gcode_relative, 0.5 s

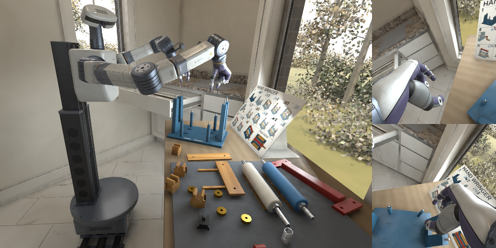R 657 -250 1102, -15 16 -98, 74 67 0, 25, tips 15 19 124, 15 75 125, 6 43 75, -10 40 66, -21 39 60. L 533 -23 1102, 14 -17 -98, -74 -67 1, 25, tips 15 -19 125, 15 -75 126, 6 -43 74, -10 -40 66, -21 -39 60. Base. Camera 377 -1193 1258, 14 93 -35, 99 -13 4

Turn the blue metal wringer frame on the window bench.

T1 G91 G1 X0.0 Y0.0 Z0.0 A0.0 B0.0 C0.0 S25.5
T2 G91 G1 X0.0 Y0.0 Z0.0 A0.0 B0.0 C0.0 S25.8
M100 (base) -5.4 -124.7 8.0
